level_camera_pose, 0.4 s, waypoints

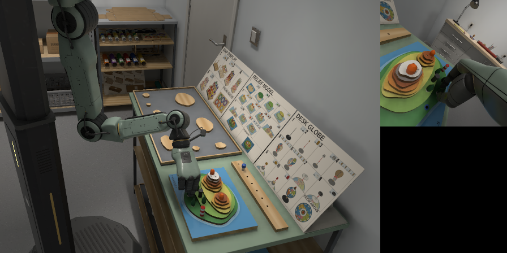R 67 847 894, 1 100 -5, 29 -5 -96, 2, tips 20 40 148, 22 69 150, 8 54 76, -14 52 68. Base. Camera 904, 5 54 84, 100 -8 0
R517712474501600495529495404002t500500500i500500500m500500500r500500500 B500500500

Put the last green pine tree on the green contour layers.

R517713474501600495529495404004t500499500i500501500
